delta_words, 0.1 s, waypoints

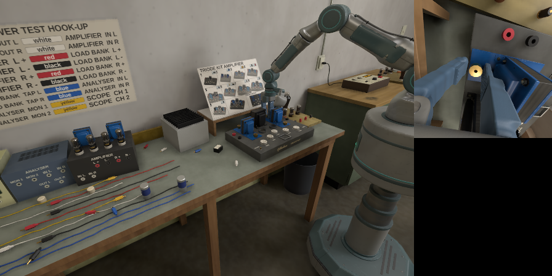R 353 533 1191, 3 100 -6, 47 -6 -88, 31. Base. Camera 589, -3 49 87, 100 7 0

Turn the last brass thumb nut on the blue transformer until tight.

R right 7 down 1 away 9 ccw 47 B500500500
